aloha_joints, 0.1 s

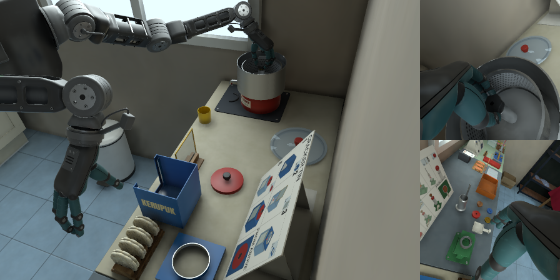R joints 109 -9 -113 52 -88 97 -54, 629 29 395, 5 11 -99, 35 -93 -8, 96, tips 15 -12 123, 21 106 124, 4 106 125, -13 107 122. L joints -19 54 69 52 66 -74 -55, 208 882 203, 0 1 -100, -96 -29 -1, 28, tips 16 -25 124, 24 -69 126, 6 -67 125, -10 -42 56. Torso joints 425. Camera 1111 -12 920, -62 41 -67, 60 79 -7
[-0.337, 0.951, 1.196, 0.899, 1.156, -1.296, -0.961, 0.29, 0.016, -0.025, 0.124, 0.024, -0.069, 0.126, 0.006, -0.067, 0.125, -0.010, -0.042, 0.056, 1.895, -0.154, -1.978, 0.904, -1.537, 1.696, -0.939, 1.00, 0.015, -0.012, 0.123, 0.021, 0.106, 0.124, 0.004, 0.106, 0.125, -0.013, 0.107, 0.122, 0.425]

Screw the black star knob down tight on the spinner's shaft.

[-0.337, 0.955, 1.195, 0.894, 1.150, -1.298, -0.940, 0.14, 0.015, -0.029, 0.123, 0.024, -0.065, 0.125, 0.006, -0.065, 0.124, -0.010, -0.043, 0.056, 1.895, -0.155, -1.978, 0.905, -1.537, 1.696, -0.937, 1.00, 0.015, -0.012, 0.123, 0.021, 0.106, 0.124, 0.004, 0.106, 0.125, -0.013, 0.107, 0.122, 0.425]
